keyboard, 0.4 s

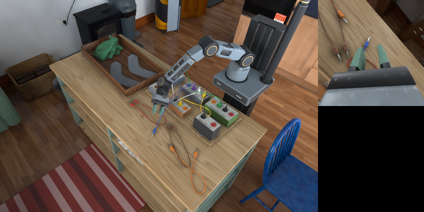R 2 1054 897, -23 56 -80, -89 -45 -6, 34. Base. Camera 1171, 1 74 67, 100 -1 0

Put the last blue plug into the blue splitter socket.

> a12 f29 s44 k9 e18 l19
